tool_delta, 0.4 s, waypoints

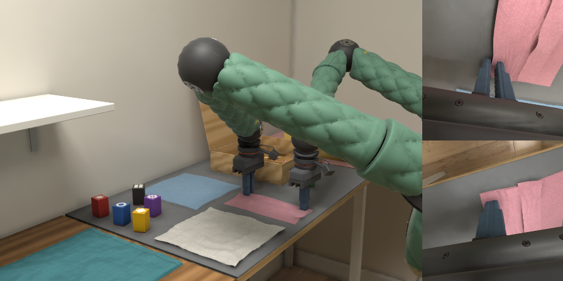R 268 550 1344, 0 100 0, -63 0 -77, 0. L 112 549 1470, 0 100 1, -63 0 -78, 8. Base. Camera 564, 0 25 97, 100 1 0

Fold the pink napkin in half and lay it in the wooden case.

R500501497 L500500502500501500533 B500500500
